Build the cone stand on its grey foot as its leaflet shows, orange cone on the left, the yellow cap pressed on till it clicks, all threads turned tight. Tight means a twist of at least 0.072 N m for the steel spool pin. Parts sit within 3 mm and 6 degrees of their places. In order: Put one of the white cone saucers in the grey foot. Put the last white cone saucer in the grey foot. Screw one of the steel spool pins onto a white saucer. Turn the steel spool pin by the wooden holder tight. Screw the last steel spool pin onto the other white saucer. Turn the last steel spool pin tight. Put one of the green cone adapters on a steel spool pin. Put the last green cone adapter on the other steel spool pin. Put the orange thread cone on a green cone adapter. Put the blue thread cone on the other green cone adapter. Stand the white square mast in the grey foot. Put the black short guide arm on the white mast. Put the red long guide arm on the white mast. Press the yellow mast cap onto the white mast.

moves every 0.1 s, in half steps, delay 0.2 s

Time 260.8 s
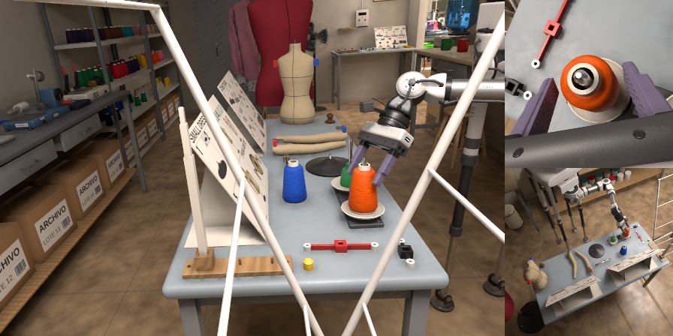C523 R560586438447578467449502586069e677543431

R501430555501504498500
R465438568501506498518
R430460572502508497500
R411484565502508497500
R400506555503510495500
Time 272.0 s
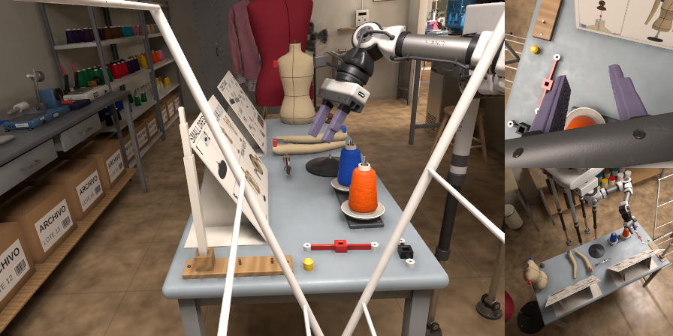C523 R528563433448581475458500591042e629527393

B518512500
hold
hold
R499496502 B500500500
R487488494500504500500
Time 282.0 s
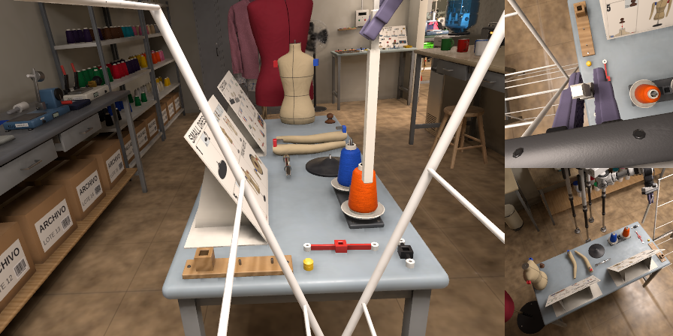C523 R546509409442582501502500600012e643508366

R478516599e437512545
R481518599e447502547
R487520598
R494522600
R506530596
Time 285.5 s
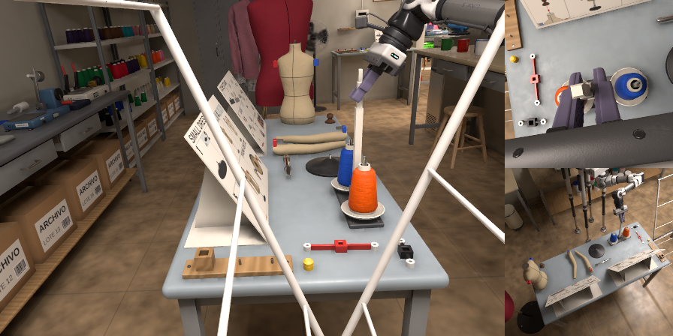C523 R556546456442581501502501600012e626517376

hold
R498504499498500499514
hold
hold
R500504500500500500500
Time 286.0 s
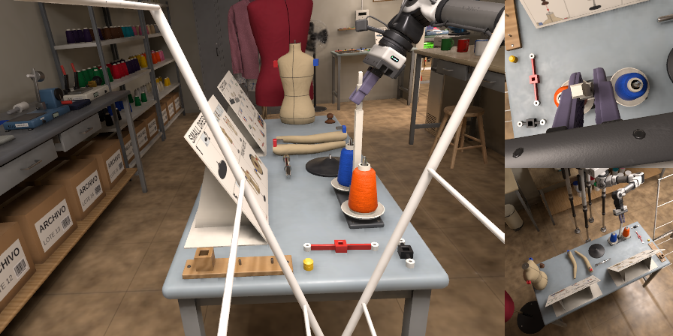C523 R556547456442581500503501600012e626517376

hold
R500500500
hold
hold
hold
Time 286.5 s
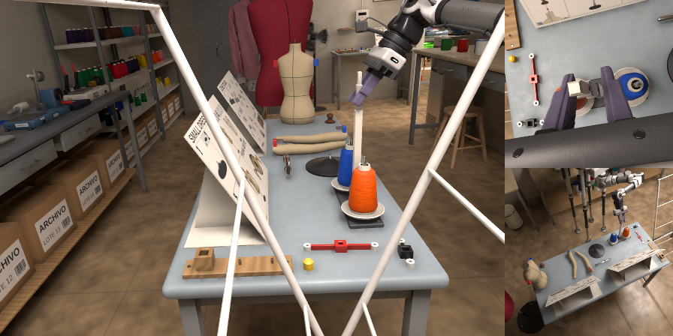C523 R556548456442581500503501600026e626518376

hold
hold
R513484498
R527464498
R543442496
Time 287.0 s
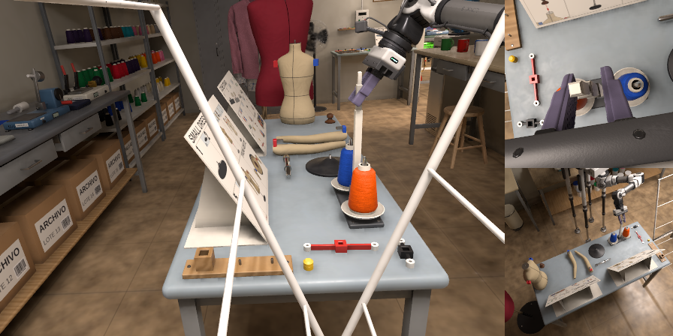C523 R557547456442581500503501600026e626517375

R551436489
R558462463500502500500
R558502433501504498500
R546542415501504498500e565556425
R528566416501504498512e563572429
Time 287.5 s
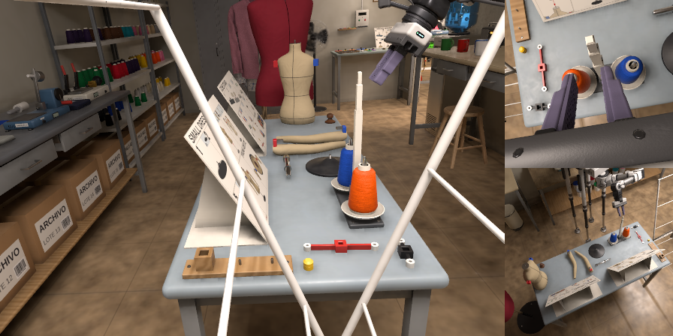C523 R571538447442581502504501600026e636514368

R512582423501504498500e559580440
R500588427500504500500
R496592431498504499500
R492594434498504499500
R491594435
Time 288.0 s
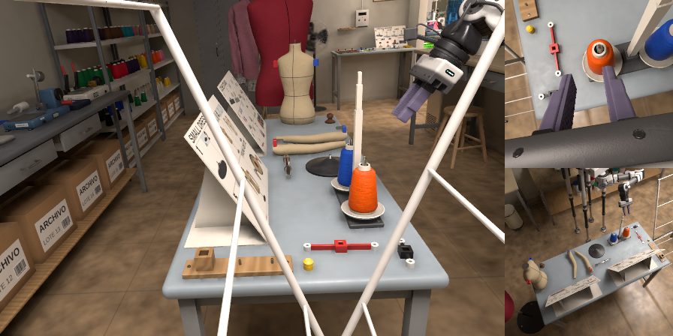C523 R573559428442582504508501600038e652533353

R492594434500502500500
R493592435500504500500
R493592435
R495594436501502498500
R496594439
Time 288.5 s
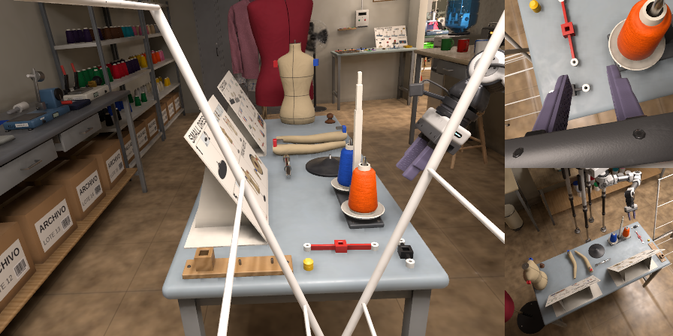C523 R572581412442582505510501599038e667551347

R498586450500502500500
R500574462
R500558477
R500540488
R500520496
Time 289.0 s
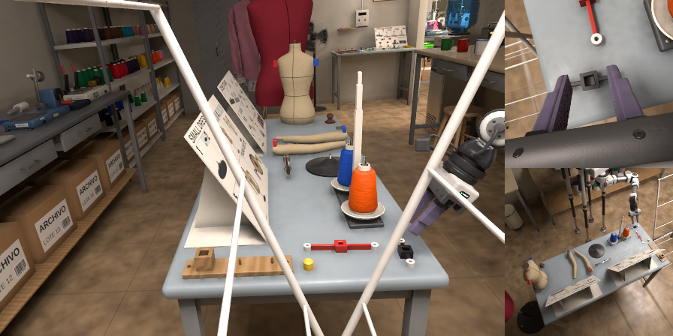C523 R571602400443582506512501599038e678563347

hold
R500500500
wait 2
R500500500
R500510500
R500526500
R500534500
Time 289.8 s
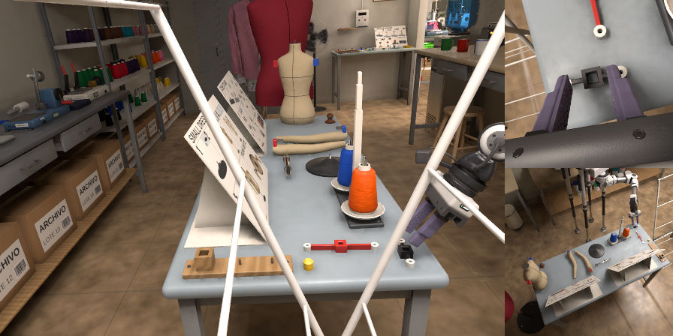C523 R571604400443582506512501599038e679565347

R500528500
R500518500
R499514502
R500510500
hold
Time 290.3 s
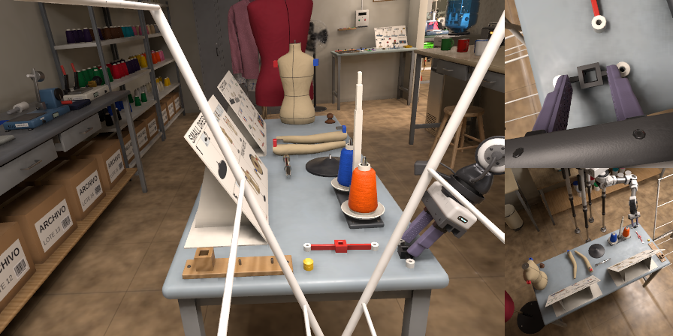C523 R571610400443582506512501599038e679569348

hold
hold
R499500502500500500462
hold
R500500500
hold
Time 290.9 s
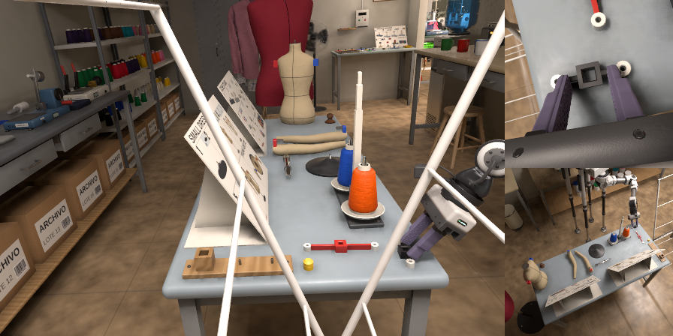C523 R571611400443582506512501599038e679569348

hold
hold
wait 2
R500480500
R501458503
R498432511
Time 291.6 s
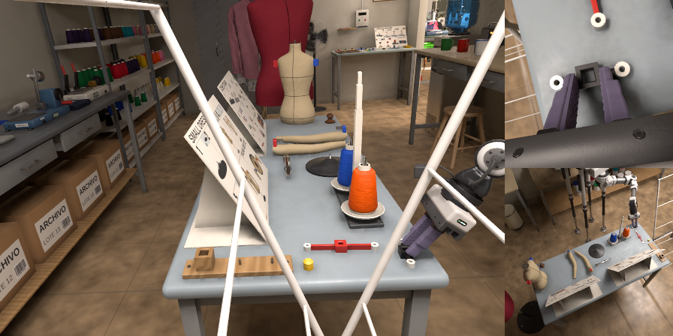C523 R571610400443582506511501599023e679568348

R497416520
R494402532
R494398541
R490398546
R491398549
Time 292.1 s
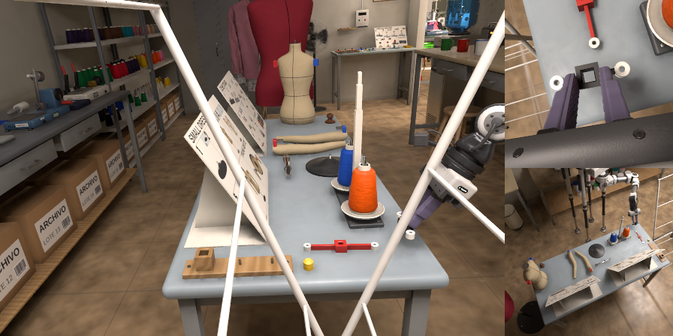C523 R570589406443582506512501599023e672557347

R491398549501498498500
R492398547
R494396543
R495396539
R495394539
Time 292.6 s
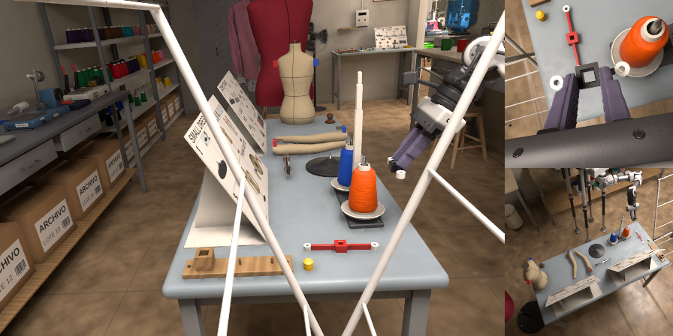C523 R568565417443582506511500599023e658540350

R493394538501498503500
R492394540
R492396542500498500500
R491402553500496500500
R487412563500494500500
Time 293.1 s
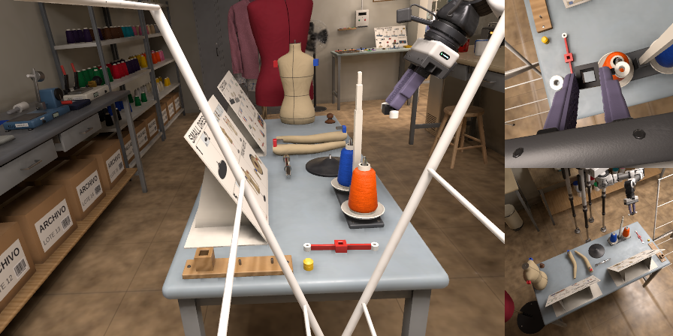C523 R566535429443582505510500600023e648521358

R484430579500494500500
R480448589500494500500e441446572
R480476589500494500500e432480568
R481500576e436502557
R487520551500498500500e459508536
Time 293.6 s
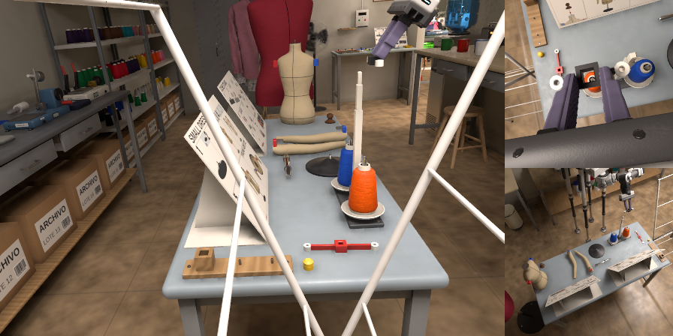C523 R563519446443582503505500600023e634507374

R493524526e482508514
R498516511502498501500
hold
R500502500
hold
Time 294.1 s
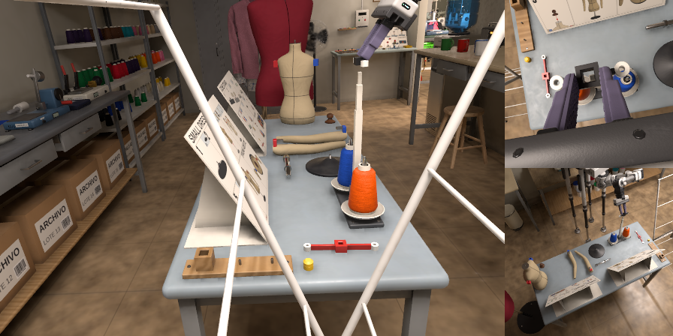C523 R560523456443582502503500600023e628508379

hold
R500506500497500501500
R502510501
R502514501
R500514500499500502500
R498518499
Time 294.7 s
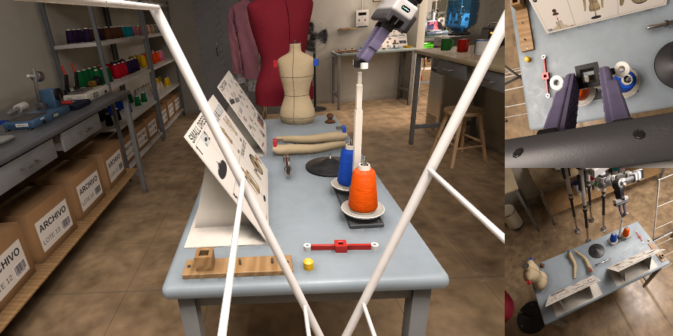C523 R560525456442582501503501600023e628509379

R500522500
R500530500
R500536500
R500534500
R500530500
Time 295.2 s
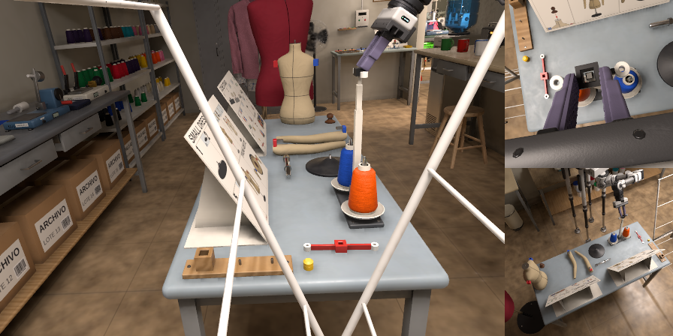C523 R560531456442581501502501600023e628511377

R500534500
R500542500
R500548500
R501548498
R501540498
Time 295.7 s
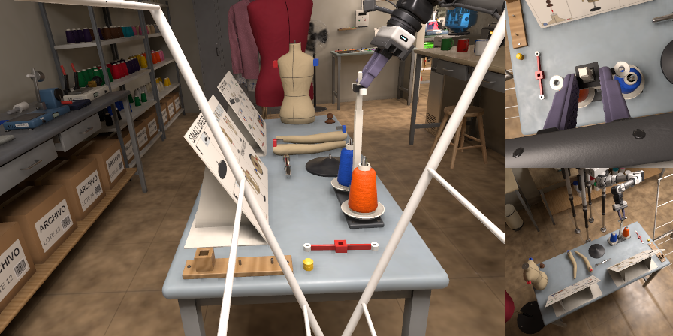C523 R560540456442581500502501600023e627515375

R500528500
R497520501
R497516501
R500510500
hold
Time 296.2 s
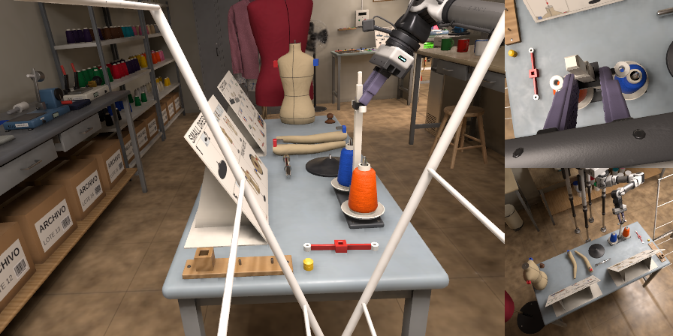C523 R560548455442581500502501600023e627519374

hold
hold
R498506499499500497515
hold
hold
hold
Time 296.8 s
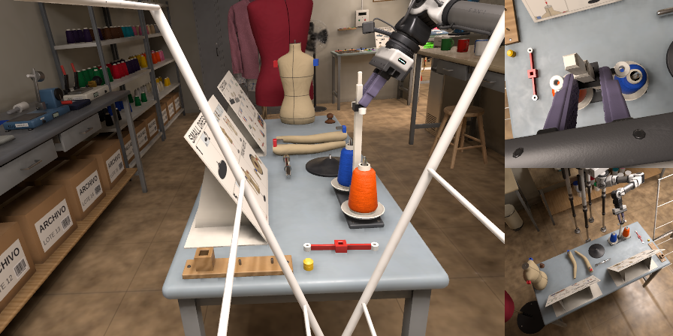C523 R560549455442582501502501600031e627519374

hold
hold
R500502500
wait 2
R512486500500500500500
R525466497
R540446489e519482488
R545442474
